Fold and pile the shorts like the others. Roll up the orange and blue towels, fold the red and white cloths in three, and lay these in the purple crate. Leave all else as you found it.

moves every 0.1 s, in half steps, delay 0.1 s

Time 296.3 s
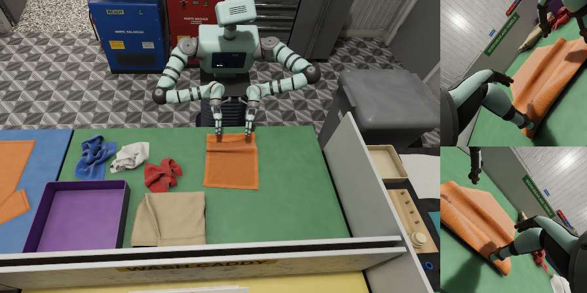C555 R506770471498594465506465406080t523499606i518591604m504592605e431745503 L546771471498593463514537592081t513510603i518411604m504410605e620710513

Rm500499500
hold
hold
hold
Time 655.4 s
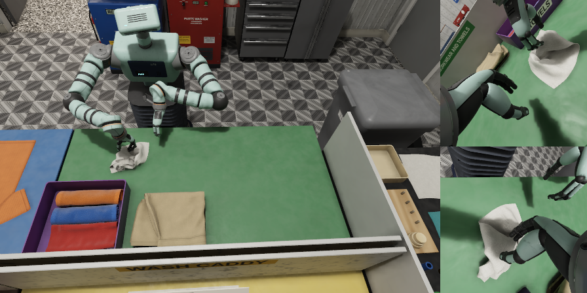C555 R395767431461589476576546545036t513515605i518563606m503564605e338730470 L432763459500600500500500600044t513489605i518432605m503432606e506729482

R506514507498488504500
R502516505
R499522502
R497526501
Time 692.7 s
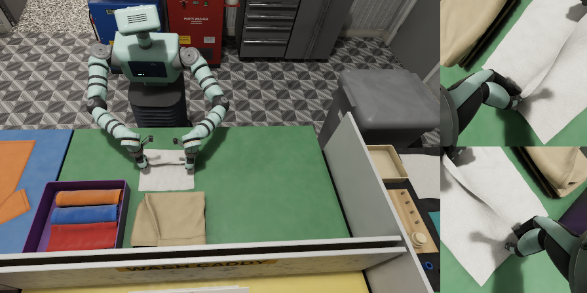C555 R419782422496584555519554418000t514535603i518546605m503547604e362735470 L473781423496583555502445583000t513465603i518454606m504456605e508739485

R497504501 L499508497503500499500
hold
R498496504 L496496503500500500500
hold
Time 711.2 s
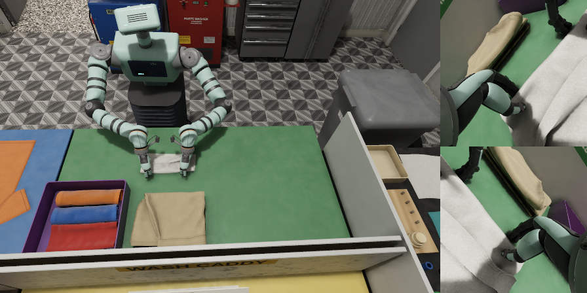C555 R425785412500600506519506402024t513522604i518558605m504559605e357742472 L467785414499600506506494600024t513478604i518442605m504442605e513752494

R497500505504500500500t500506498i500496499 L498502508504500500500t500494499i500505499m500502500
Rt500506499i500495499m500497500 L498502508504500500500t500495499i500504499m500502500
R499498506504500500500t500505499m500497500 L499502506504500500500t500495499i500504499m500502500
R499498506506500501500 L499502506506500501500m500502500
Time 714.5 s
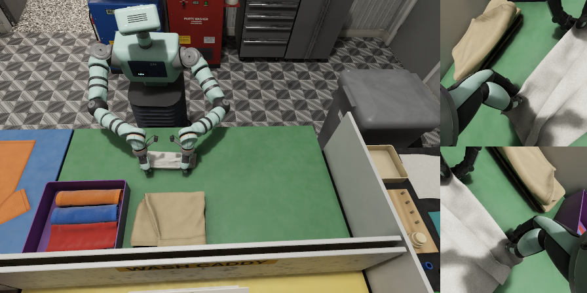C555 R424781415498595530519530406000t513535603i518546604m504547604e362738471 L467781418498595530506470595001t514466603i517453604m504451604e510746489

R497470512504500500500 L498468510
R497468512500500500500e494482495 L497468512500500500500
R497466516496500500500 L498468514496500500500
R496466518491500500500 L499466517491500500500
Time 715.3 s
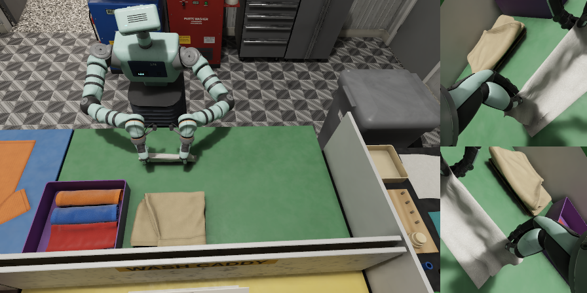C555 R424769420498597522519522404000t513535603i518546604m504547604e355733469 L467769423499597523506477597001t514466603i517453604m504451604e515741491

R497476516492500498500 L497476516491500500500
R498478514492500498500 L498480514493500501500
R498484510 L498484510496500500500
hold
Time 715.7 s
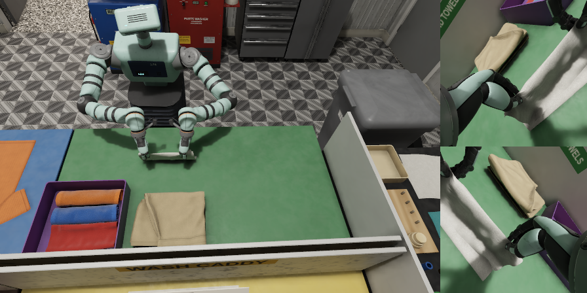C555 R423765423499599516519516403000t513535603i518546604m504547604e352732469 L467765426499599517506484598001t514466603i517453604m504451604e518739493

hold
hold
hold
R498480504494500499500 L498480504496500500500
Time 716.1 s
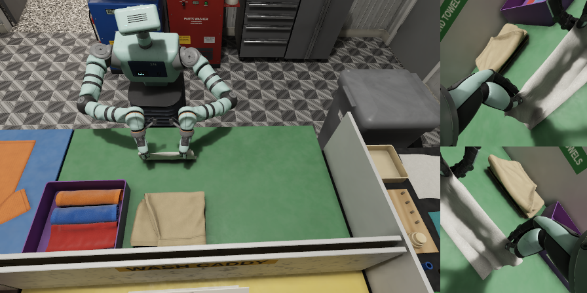C555 R423764423499599516519516403000t513535603i518547604m504547604e352732469 L467764426499599516506484599001t514466603i517453604m504451604e519739493

R498464504489500499500 L498464504489500499500
R497454505487500499500 L498454504487500499500
R498452504487500499500 L498450504487500499500
R497448501485500499500 L497448501487500499500
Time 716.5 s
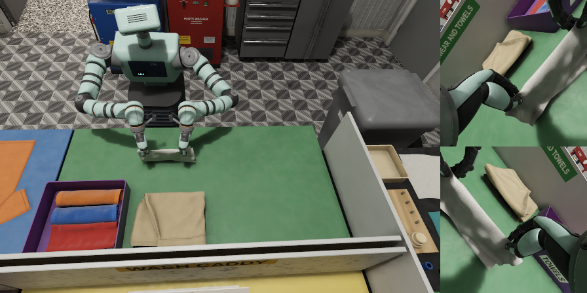C555 R424757423500600508519508402000t513535603i518547604m504547604e351729469 L467757426499600509506491599001t514466603i517453604m504451604e520737493

R497446501485500499500 L497448501485500499500
R497450501485500499500 L498450499483500499500
R497452501483500499500 L498452499483500499500
R496458498485500499500 L496458498485500499500
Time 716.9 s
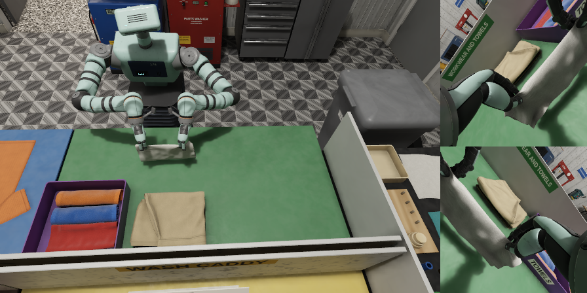C555 R423746422500600497519497402000t513535603i518547604m504547604e350724468 L467746425500600497506503600001t514466603i517453604m504451604e521732493

R494462493487500499500 L494462495487498500500e493500492
R490464489487500499500 L490462489487498499500e484500486
R484464483487500499500 L485464484487500499500
R477464478487498499500 L479464479487500499500
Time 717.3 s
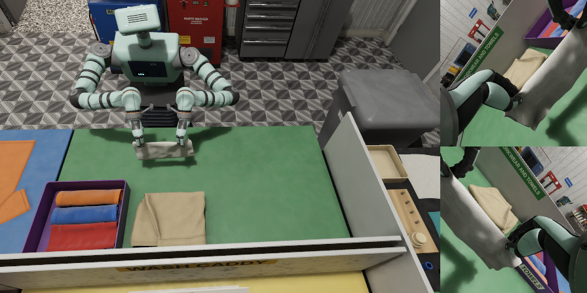C555 R422738419501599486519486403000t513535603i518547604m504547604e349721468 L466738422501599487505513599001t514466603i517453604m504451605e520731492

R474466475487498499500 L474466475487498499500
R468468469489500499500 L468468469487498499500
R464470463489500499500 L463468465487500499500
R461472460487498499500 L461470462487500499500
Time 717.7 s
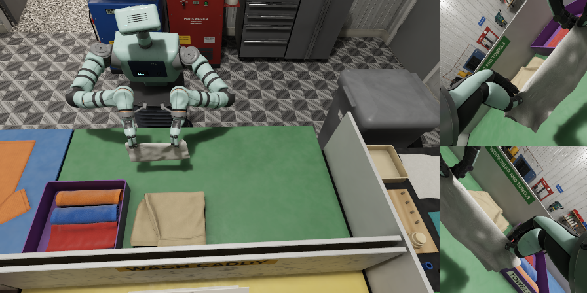C555 R416731412502598478520478404000t513535603i518547604m504547604e345719468 L460732415502598478504522597001t514466603i517453604m504451605e515729487

R456472457487498499500 L458472458487498499500
R453476454487500499500 L455476455487498499500
R452478451487500499500 L453478454487500499500
R452482451489500499500 L451480453488500501500
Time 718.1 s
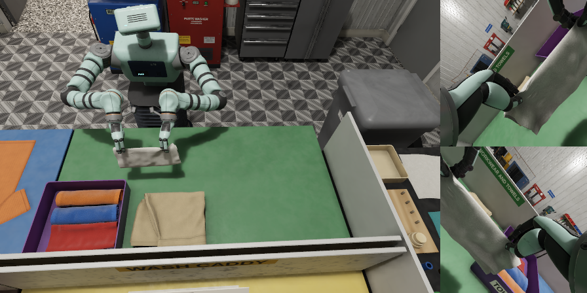C555 R407726401503595469520470407000t513535603i518547604m504547604e340719469 L451727405503595470504530595001t514466603i517453604m504451605e505727481

R451484450489500499500 L450482452488500501500
R452486451489498499500 L452488451489500499500
R452488451489498499500 L454490452489500499500
R456492453489500499500 L455492455489498499500
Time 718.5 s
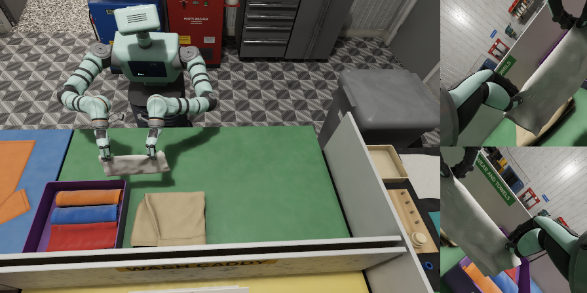C555 R397724389504593463521463410000t513535603i518547604m504547604e336719470 L440724393504593463504536593001t514466603i517453604m504451605e492725475

R459494456491500500500 L458492458489498499500i500505498
R462494462494500499500 L462494462491500500500
R468494469494500499500 L468496469493500501500
R482496483 L481496484
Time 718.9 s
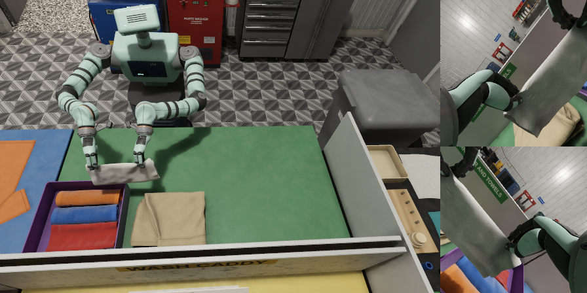C555 R388723379504591458521458412000t513535603i518547604m504547604e334719470 L431723383504591458503542591001t514466603i518453604m504451605e481722472

hold
hold
hold
R501496503
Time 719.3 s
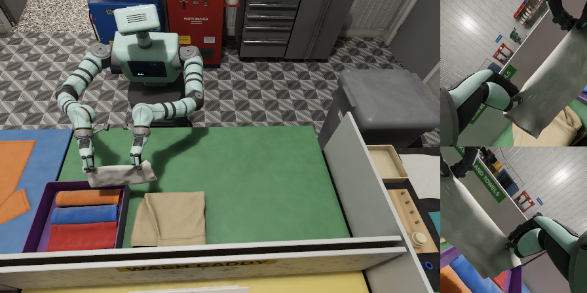C555 R387723378504590457521457412000t513535603i518547604m504547604e334719470 L430723382504590457503543590001t514466603i518453604m504451605e478721472

hold
L503498504
hold
hold
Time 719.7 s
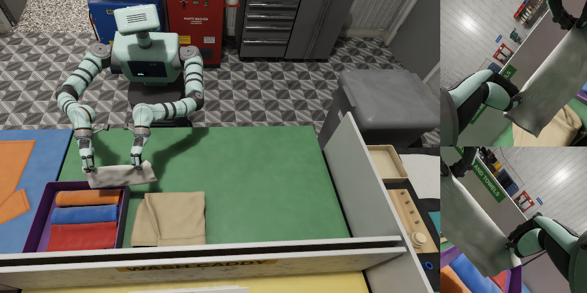C555 R386723377504590457521457412000t513535603i518547604m504547604e334719470 L430723382504590457503543590001t514466603i518453604m504451605e478721472

hold
L501496503
hold
hold
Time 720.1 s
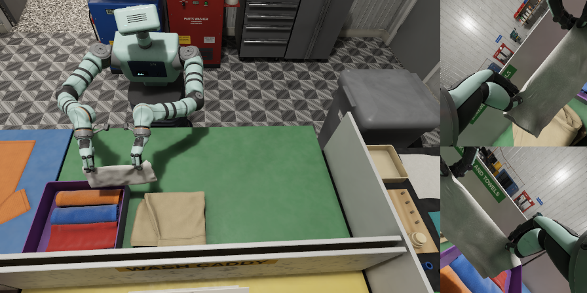C555 R387723377504590456521457412000t513535603i518547604m504547604e334719470 L430723382504590457503543590001t514466603i518453604m504451605e478721472

hold
hold
hold
hold
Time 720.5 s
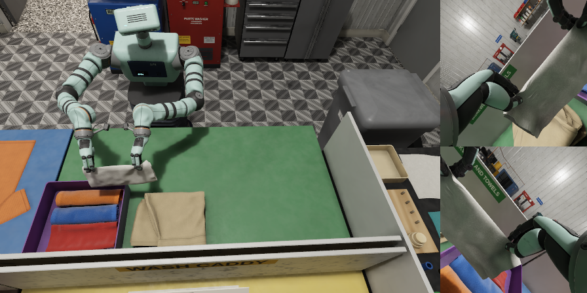C555 R387723377504590457521457412000t513535603i518547604m504547604e334719470 L430723382504590457503543590001t514466603i518453604m504451605e478721472

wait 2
B505494499
B513483498
B521471497
B528463496
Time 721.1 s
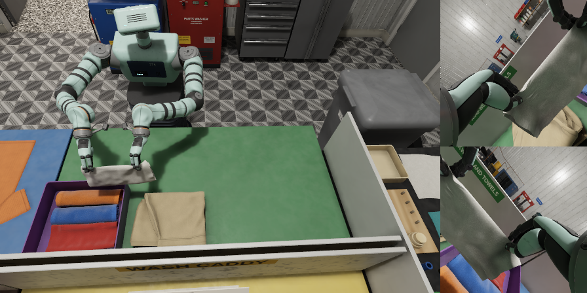C555 R386722377504590456521456413000t513535603i518547604m504547604e331719468 L429722381504590456503544590001t514466603i518453604m504451605e474721469

L488500497 B533457495
B535454495
B534455495
B530460495
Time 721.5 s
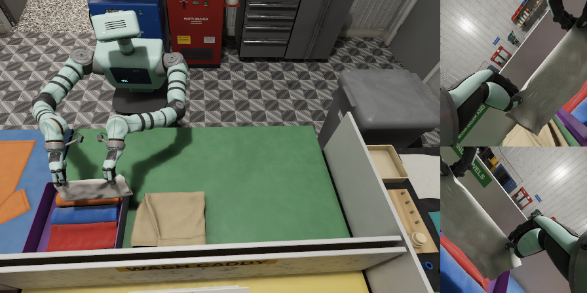C555 R362723360504590457519457412000t513535603i518547604m504547604e311719455 L406724364504590457505543590001t514466603i518453604m504451605e455721454

B524468496
B517478497
B508490499
hold
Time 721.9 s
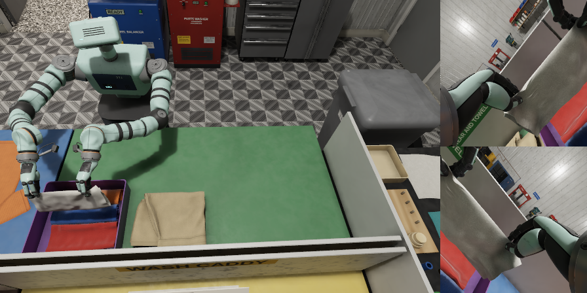C555 R345723350504590457518457412000t513535603i518547604m504547604e296719445 L388723353503590457506543590001t514466603i518453604m504451605e440721442

hold
hold
hold
hold
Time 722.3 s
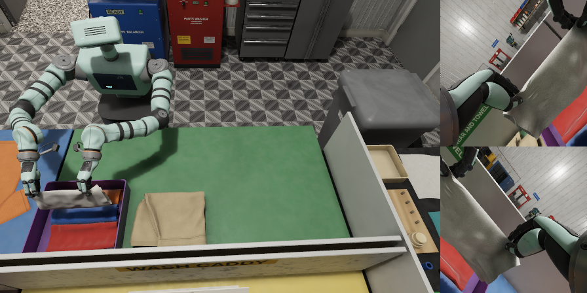C555 R346722351503590456519456412000t513535603i518547604m504547604e295719444 L390722354503590456505543590001t514466603i518453604m504451605e440721442

hold
hold
hold
hold
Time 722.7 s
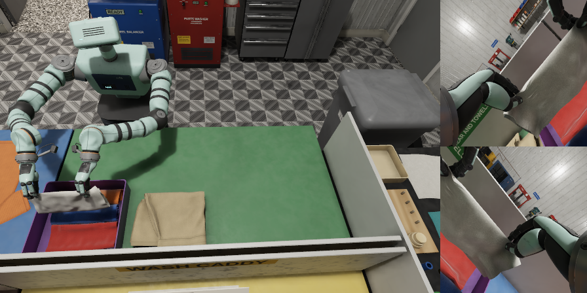C555 R345723350503590456518457412000t513535603i518547604m504547604e295719444 L389723353503590457506543590001t514466603i518453604m504451605e439721442

hold
L499496502
R501494503 L501494503
Re504506495 L502494505e497506496
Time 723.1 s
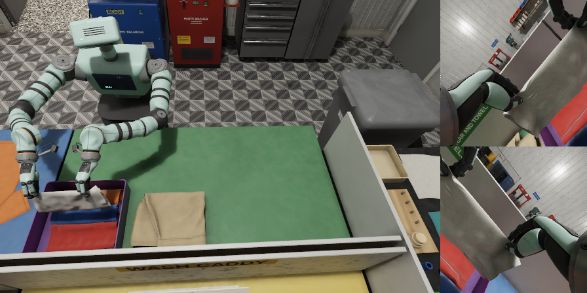C555 R345723350503590456518457412000t513535603i518547604m504547604e295719444 L389723353503590457506543590001t514466603i518453604m504451605e439721442

R500494504e502512490 L502494505e497512492
R500496504e501518487 Le497516488
R501492503e502518486 Le495518487
Re503520484 L500492504e494522484
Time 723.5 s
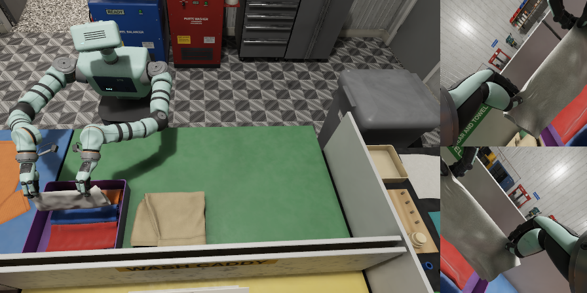C555 R345723350503590456518457412000t513535603i518547604m504547604e295721443 L389723353503590457506543590001t514466603i518453604m504451605e440723440

Re504524482 Le495524482
Re503528479 L502492505e494526480
R500492504e503528479 Le492526479
Re506528478 Le491528478
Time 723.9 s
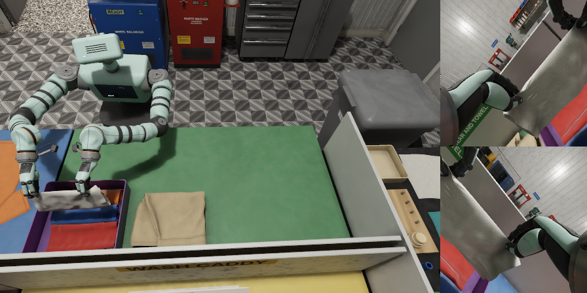C555 R345722350503590456518457412000t513535603i518547604m504547604e295726439 L389723353503590457506543590001t514466603i518453604m504451605e439729436

Re508528479 Le490528480
Re508530477 Le490528480
R500494504e510528478 Le490526480
Re509528480 L501496503e489526481
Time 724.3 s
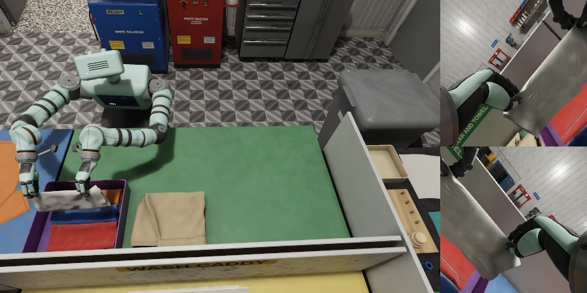C555 R345722350503590456518457412000t513535603i518547604m504547604e295732435 L389722353503590457506543590001t514466603i518453604m504451605e438735432

R501496503e510524483 L501496503e490522484
Re509522485 L500498504e491520487
R500496504 L500498504e492516489
R500498504 Le493512492
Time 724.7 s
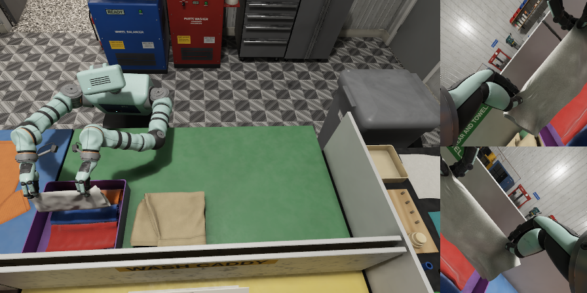C555 R345723350503590456518457412000t513535603i518547604m504547604e297737431 L389723353503590457506543590001t514466603i518453604m504451605e436739428

R501500503 L501500503
R501500503
hold
hold
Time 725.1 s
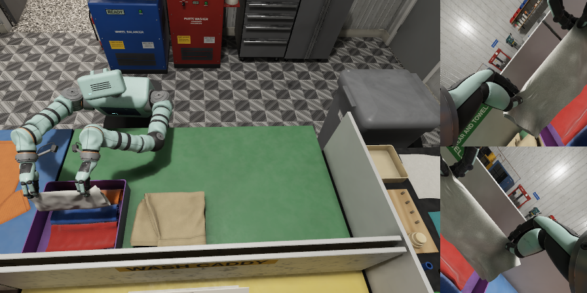C555 R345722350503590456518456412000t513535603i518547604m504547604e297738430 L389723353503590456506543590001t514466603i518453604m504451605e435741427

hold
hold
hold
hold
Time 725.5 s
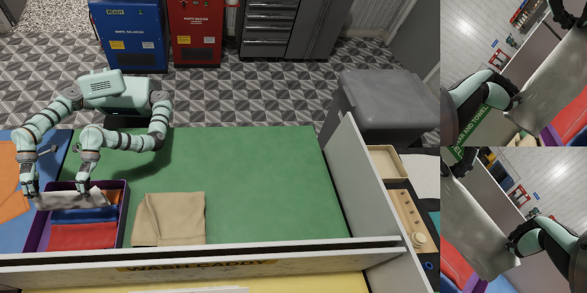C555 R345723350503590456518457412000t513535603i518547604m504547604e297739430 L389723353503590457506543590001t514466603i518453604m504451605e435741427

hold
hold
hold
hold
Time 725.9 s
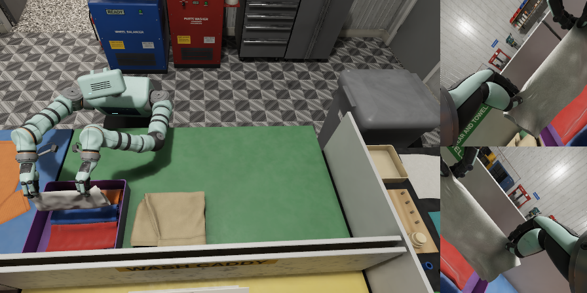C555 R345723350503590456518457412000t513535603i518547604m504547604e297739430 L389723353503590457506543590001t514466603i518453604m504451605e435741427

hold
hold
hold
hold
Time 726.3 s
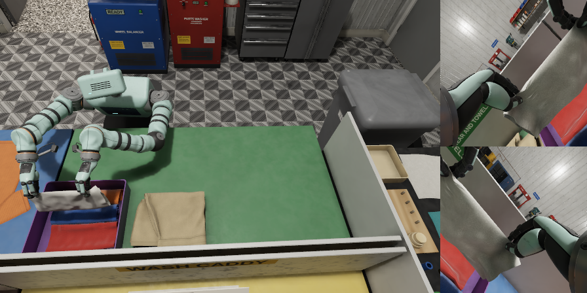C555 R345723350503590456518457412000t513535603i518547604m504547604e297739430 L389723353503590457506543590001t514466603i518453604m504451605e435741427

hold
hold
hold
R502502492 L503502495
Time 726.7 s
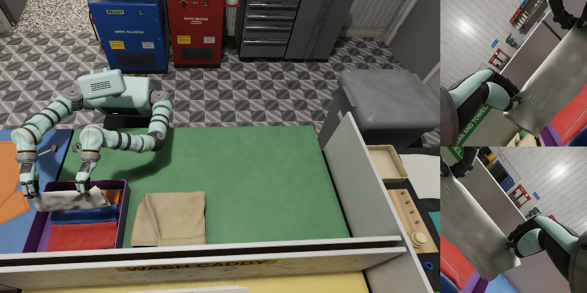C555 R345723350503590456518457412000t513535603i518547604m504547604e297739430 L389723353503590457506543590001t514466603i518453604m504451605e435741427

R502506481498500499500 L504506482498500499500
R503510475 L503510475
R504514473497500501500 L502512472496500500500
R503516470496500500500 L504514469
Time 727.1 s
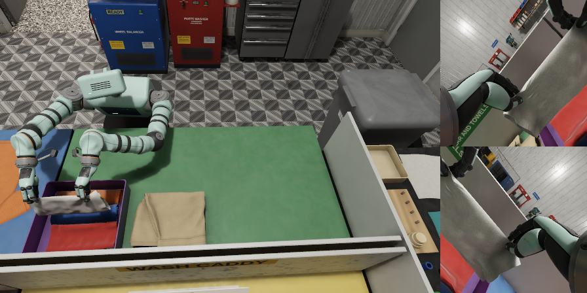C555 R346725345503590456518456412000t513535603i518547604m504547604e299739429 L389725348503590456506544590001t514466603i518453604m504451605e435741427

R503516466496500500500 L505516467496500500500
R504518464496500500500 L504518464496500500500
R504520464496500500500 L504520462496500500500
R504524462494500499500 L503522461494502499500
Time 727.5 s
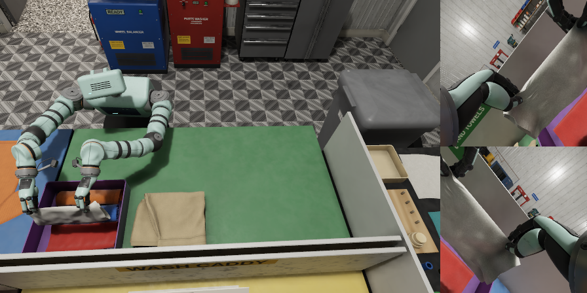C555 R346729337503588453518454413000t513535603i518547604m504547604e303741428 L390729340503588453506546588001t514466603i518453604m504451605e433742427

R503524461494502499500 L503524461494502499500
R504526460494502499500 L504526460494500499500
R504526460491500500500 L504526460491500500500
R503528461491500500500 L504528462491500500500
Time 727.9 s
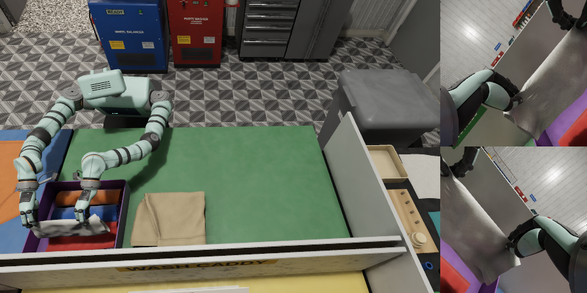C555 R347735327503586450518450415000t513535603i518547604m504547604e308742427 L391735330504586450507550586001t514466603i518453604m504451605e430742427

R504530464492500498500 L505530467493500501500
R503530470494500499500 L502530472493500501500
R501530478493500501500 L504532478494500499500
R501532485494500499500 L503534484494500499500
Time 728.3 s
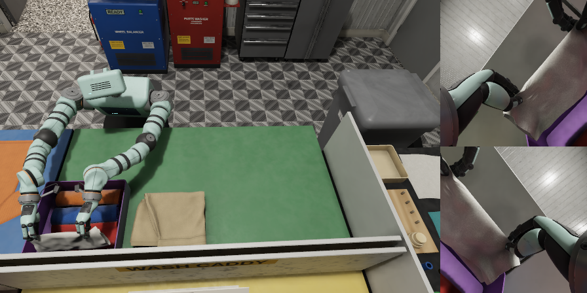C555 R348743318504584445518446418000t513535603i518547604m504547604e316743426 L391743321503584445507554584001t514466603i518453604m504451605e426743427

R501534489496500500500 L501534487
R502534492496500500500 L502534492496500500500
R500532496 L502530496496500500500
R502530501496500500500 L503528499
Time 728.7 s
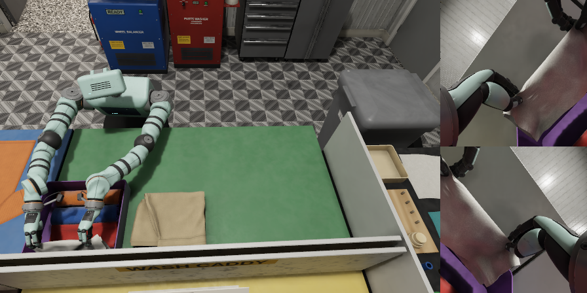C555 R348751314504582443518443420000t513535603i518547604m504547604e319746426 L391751317504582442507557582001t514466603i518453604m504451605e423746427

R500524504 L504524502498500499500
R499514506 L502514505
hold
hold
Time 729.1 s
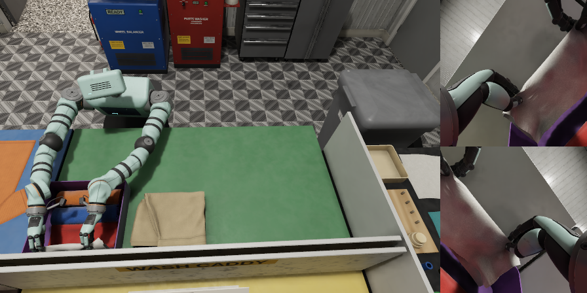C555 R348755313504581441518442421000t513535603i518547604m504547604e319749426 L391755316504581442507558581001t514466603i518453604m504451605e423749426

hold
R498498510
hold
hold
